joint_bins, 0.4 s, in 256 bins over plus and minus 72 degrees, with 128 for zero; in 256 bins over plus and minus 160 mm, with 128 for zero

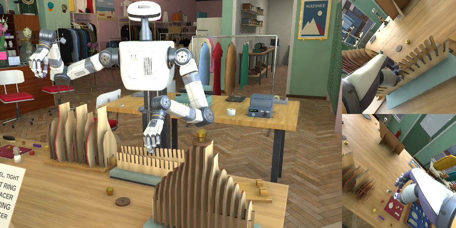R joints -9 68 54 125 81 -103 17, 370 -461 439, 0 0 -100, 100 0 0, 17, tips 15 31 125, 24 63 126, 6 63 125, -10 40 66, -22 39 60. L joints 11 22 -25 118 9 -83 19, 497 162 127, 2 8 -100, -98 20 0, 2, tips 15 -41 124, 21 -58 126, 3 -58 124, -10 -40 66, -21 -39 59. Torso joints 767. Base. Camera 1727 565 637, -94 -24 -26, -24 97 -1

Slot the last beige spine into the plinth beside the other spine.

128 128 128 128 128 128 128 46 128 128 128 128 128 128 128 128 128 128 128 128 128 128 128 126 129 131 126 133 133 128 0 128 128 128 128 128 128 128 128 128 128 128 128 128 128 128 128 128 128 128
